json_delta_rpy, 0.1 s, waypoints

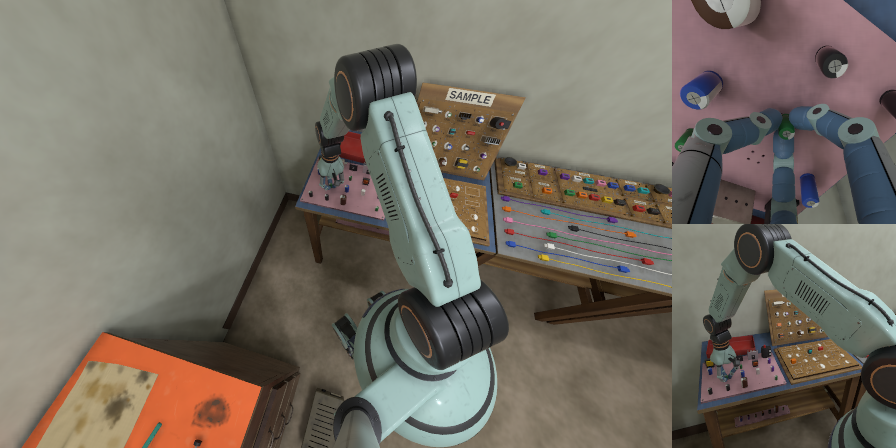R 526 -111 17, 0 0 -100, 73 68 0, 8, tips 0 -10 146, 12 7 146, -10 6 146. Base. Head -32 61. Camera 29 175 728, 41 -26 -87, -53 -85 0

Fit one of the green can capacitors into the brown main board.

{"arm": {"position": {"x": -7.5, "y": -7.9, "z": 32.2}, "rotation": {"roll": 0.0, "pitch": 0.0, "yaw": -9.8}, "grip": 0.00, "thumb": {"thumb_x": 0.0, "thumb_y": 7.7, "thumb_z": -3.6}, "index": {"index_x": -10.0, "index_y": -6.0, "index_z": -6.0}, "middle": {"middle_x": 10.9, "middle_y": -6.5, "middle_z": -5.9}}, "base": {"forward": 0.4, "left": 0.0, "turn_left": 0.0}, "head": {"pan": 0.0, "tilt": -0.1}}
